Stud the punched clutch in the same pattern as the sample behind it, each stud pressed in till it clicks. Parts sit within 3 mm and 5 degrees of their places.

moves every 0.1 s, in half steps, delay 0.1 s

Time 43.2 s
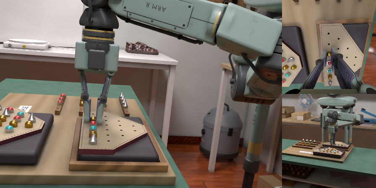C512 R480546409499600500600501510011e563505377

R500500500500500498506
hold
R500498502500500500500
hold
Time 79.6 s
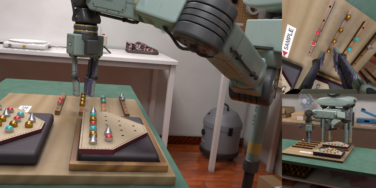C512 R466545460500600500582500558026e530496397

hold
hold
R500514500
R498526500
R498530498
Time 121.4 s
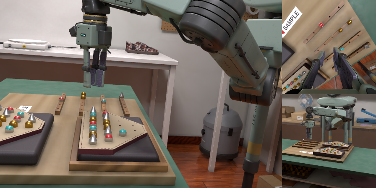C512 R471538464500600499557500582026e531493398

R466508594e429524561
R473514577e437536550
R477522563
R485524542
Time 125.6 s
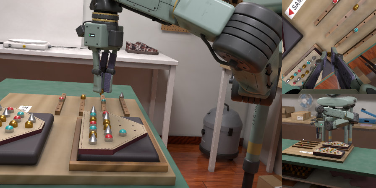C512 R481537438499600500557500582012e547501385

R536500403e583492475
R537500401e579504477
R533500408e568512481
R533500412e570490491
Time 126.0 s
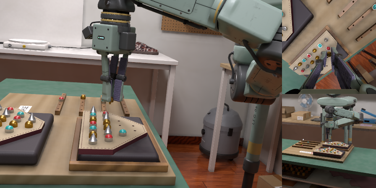C512 R488537417499600500557500582012e564502378

R528500428e559482498
R524502439
R515504456
R511504467
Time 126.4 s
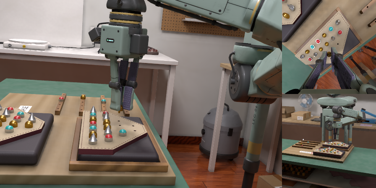C512 R494538403500600500557500582012e576501377

R507502481
R504502490
hold
hold
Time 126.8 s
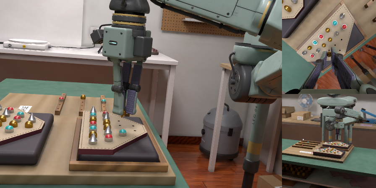C512 R495538400500600500557500582012e579502376

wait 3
R500514500
R500528500500498500500
R500534500
R500528500
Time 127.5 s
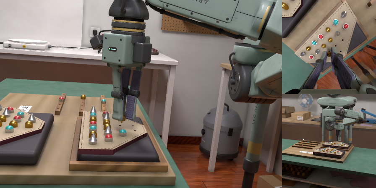C512 R495542399500600500557500582012e579503376

R500522500
R500522500
R500520500
R498522500
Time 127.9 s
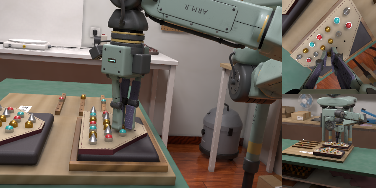C512 R495546399500600500557501582012e580506375

R498528500502500498500
R498532500
R498530500
hold
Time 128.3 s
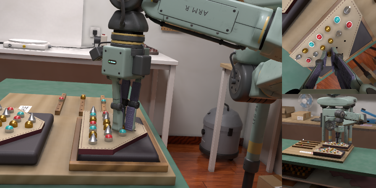C512 R495547399500600500557500582012e579506375

hold
R498514500
R498502502500500500510
R498500502500500500506
hold
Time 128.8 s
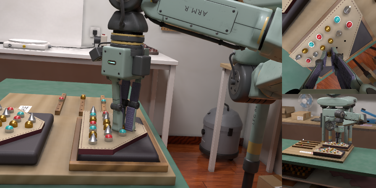C512 R495547399500600500557500582014e580506375

R498498500
hold
hold
hold
R500488500
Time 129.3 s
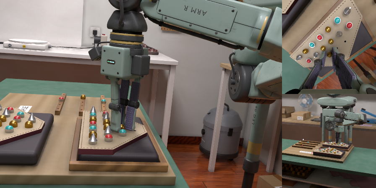C512 R495546399500600500557500582018e579506375

R500474502
R491462515
R481462531500500500508
R463476555
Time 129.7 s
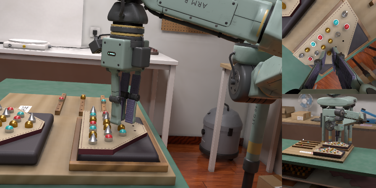C512 R495543400500600500557500582018e578504376

R449490575
R439498589
R438500595
R438502595
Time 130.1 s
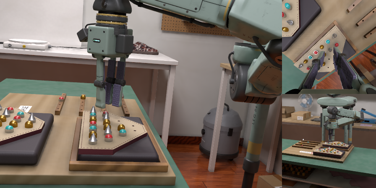C512 R485538415500600500557500582026e565499379

R435500597
R436500593
R435500597
R436500595
